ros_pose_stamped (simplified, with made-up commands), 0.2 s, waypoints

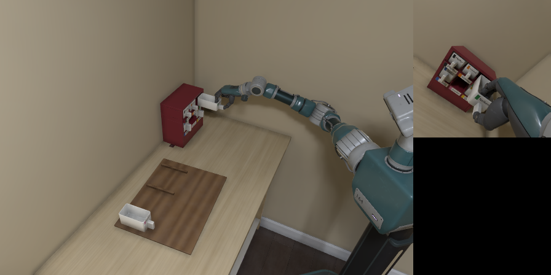R 374 -750 204, 28 -23 -93, 72 -59 37, 26, tips 16 25 124, 24 66 125, 7 66 125, -10 43 56, -22 42 51. Base. Camera 777 494 1050, -20 -75 -63, -97 24 2
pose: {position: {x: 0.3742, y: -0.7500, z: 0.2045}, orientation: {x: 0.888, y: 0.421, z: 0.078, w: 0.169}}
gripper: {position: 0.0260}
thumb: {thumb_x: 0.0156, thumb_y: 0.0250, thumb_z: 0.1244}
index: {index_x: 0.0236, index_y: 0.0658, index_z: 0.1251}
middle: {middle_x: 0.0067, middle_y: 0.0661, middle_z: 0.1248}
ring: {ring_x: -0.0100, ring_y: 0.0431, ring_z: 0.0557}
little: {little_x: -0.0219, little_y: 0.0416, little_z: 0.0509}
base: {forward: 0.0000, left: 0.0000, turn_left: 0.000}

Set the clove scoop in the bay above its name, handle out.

pose: {position: {x: 0.3985, y: -0.7712, z: 0.2056}, orientation: {x: 0.888, y: 0.421, z: 0.076, w: 0.169}}
gripper: {position: 0.0115}
thumb: {thumb_x: 0.0175, thumb_y: 0.0480, thumb_z: 0.1175}
index: {index_x: 0.0219, index_y: 0.0545, index_z: 0.1215}
middle: {middle_x: 0.0055, middle_y: 0.0570, middle_z: 0.1210}
ring: {ring_x: -0.0102, ring_y: 0.0433, ring_z: 0.0555}
little: {little_x: -0.0215, little_y: 0.0416, little_z: 0.0509}
base: {forward: 0.0000, left: 0.0000, turn_left: 0.001}
